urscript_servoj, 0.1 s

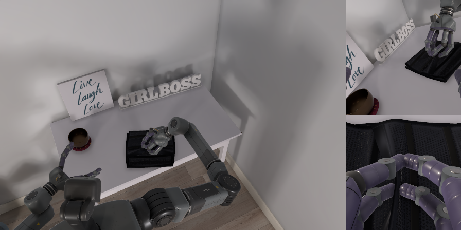R joints -6 62 -1 88 -75 66 -172, 590 -375 37, 31 61 -73, 92 -39 7, 0, tips 22 -4 176, 22 8 177, -22 3 172, -22 -18 173. L joints 15 63 -52 134 -17 1 132, 513 -43 248, 47 -88 -7, -82 -41 -39, 151, tips 22 88 176, 22 -88 176, -22 -88 176, -22 88 176. Torso joints 581. Camera -354 -99 1468, 58 -27 -77, -44 -90 -1
servoj([-0.1128, 1.0843, -0.0181, 1.5280, -1.3175, 1.1581, -3.0067]) # right
rq_move(255) # right
set_thumb([0.022, -0.004, 0.176]) # right
set_index([0.022, 0.008, 0.177]) # right
set_middle([-0.022, 0.003, 0.172]) # right
set_ring([-0.022, -0.018, 0.173]) # right
servoj([0.2626, 1.0992, -0.9096, 2.3304, -0.3011, 0.0115, 2.2959]) # left
rq_move(0) # left
set_thumb([0.022, 0.088, 0.176]) # left
set_index([0.022, -0.088, 0.176]) # left
set_middle([-0.022, -0.088, 0.176]) # left
set_ring([-0.022, 0.088, 0.176]) # left
set_torso([0.581])

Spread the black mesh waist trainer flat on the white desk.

servoj([-0.1248, 1.0990, 0.0018, 1.5425, -1.3086, 1.1624, -2.9914]) # right
set_thumb([0.022, 0.027, 0.157]) # right
set_index([0.022, -0.036, 0.147]) # right
set_middle([-0.022, -0.030, 0.150]) # right
set_ring([-0.022, 0.016, 0.155]) # right
servoj([0.2608, 1.0994, -0.9082, 2.3309, -0.3014, 0.0118, 2.2956]) # left
